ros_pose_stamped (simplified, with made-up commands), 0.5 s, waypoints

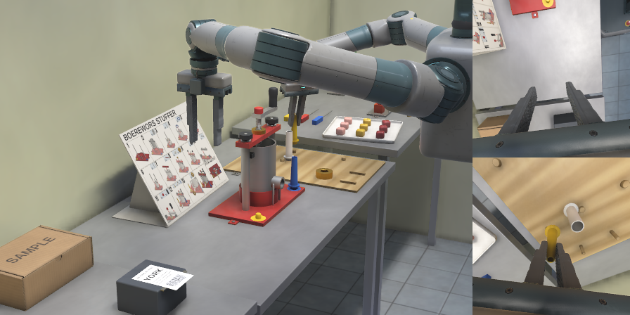R 690 -476 123, 19 -18 -97, 69 73 1, 16. L 598 369 313, 0 0 -100, -100 3 0, 57. Camera -261 1982 884, 41 -85 -32, -90 -43 0
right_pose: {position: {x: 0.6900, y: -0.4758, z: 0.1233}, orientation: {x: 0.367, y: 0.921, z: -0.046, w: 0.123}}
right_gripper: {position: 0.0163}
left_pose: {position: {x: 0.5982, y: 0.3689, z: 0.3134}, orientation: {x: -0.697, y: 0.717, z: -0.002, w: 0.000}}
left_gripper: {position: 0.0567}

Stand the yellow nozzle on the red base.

right_pose: {position: {x: 0.6493, y: -0.4218, z: 0.2351}, orientation: {x: 0.303, y: 0.944, z: -0.040, w: 0.125}}
right_gripper: {position: 0.0000}
left_pose: {position: {x: 0.5979, y: 0.3692, z: 0.3135}, orientation: {x: -0.697, y: 0.717, z: -0.002, w: 0.000}}
